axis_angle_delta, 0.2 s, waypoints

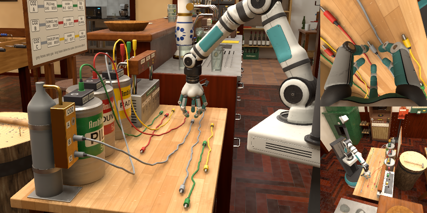R 553 -84 56, 4 -10 -99, -41 90 -11, 49, tips 0 -33 147, 31 -10 146, 19 27 147, -19 26 146, -31 -10 146. Base. Camera -281 1355 547, 56 -79 -27, -82 -58 0

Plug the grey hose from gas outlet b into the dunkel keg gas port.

position: 0.0 0.0 0.0; rotation: -0.23 -0.83 -0.51 0.1; gripper: 4.9; thumb: 0.0 -0.1 0.0; index: 0.0 0.0 0.0; middle: 0.0 0.0 0.0; ring: 0.0 0.0 0.0; little: 0.0 0.0 0.0
base: 0.0 0.0 0.0
